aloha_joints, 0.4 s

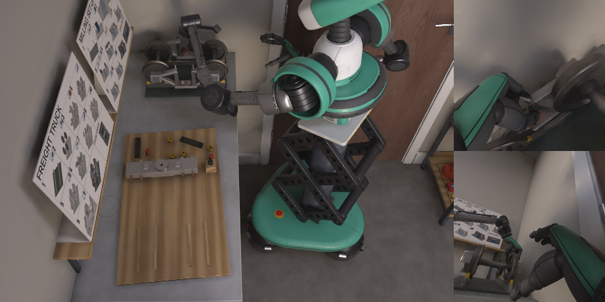R joints -30 34 -13 126 11 37 26, 363 -97 91, 70 69 -15, 29 -9 95, 96, tips 15 -12 123, 21 106 124, 4 106 125, -13 107 122, -28 104 102. L joints 68 21 -48 77 55 -70 -20, 641 51 100, 18 10 -98, -58 82 -2, 4, tips 17 -33 125, 17 -58 126, 6 -45 63, -11 -43 56, -22 -42 51. Torso joints 252. Base. Camera -365 1139 1299, 37 -48 -79, -80 -60 -1
[1.185, 0.364, -0.833, 1.341, 0.963, -1.230, -0.341, 0.04, 0.017, -0.033, 0.125, 0.017, -0.058, 0.126, 0.006, -0.045, 0.063, -0.011, -0.043, 0.056, -0.022, -0.042, 0.051, -0.516, 0.602, -0.226, 2.195, 0.191, 0.642, 0.447, 1.00, 0.015, -0.012, 0.123, 0.021, 0.106, 0.124, 0.004, 0.106, 0.125, -0.013, 0.107, 0.122, -0.028, 0.104, 0.102, 0.252, 0.000, 0.000, 0.000]

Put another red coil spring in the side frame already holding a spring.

[1.177, 0.365, -0.835, 1.341, 0.959, -1.221, -0.342, 0.00, 0.019, -0.049, 0.119, 0.019, -0.042, 0.120, 0.006, -0.045, 0.063, -0.011, -0.043, 0.055, -0.021, -0.042, 0.051, -0.516, 0.602, -0.226, 2.195, 0.191, 0.642, 0.447, 1.00, 0.015, -0.012, 0.123, 0.021, 0.106, 0.124, 0.004, 0.106, 0.125, -0.013, 0.107, 0.122, -0.028, 0.104, 0.102, 0.252, 0.000, 0.000, 0.000]
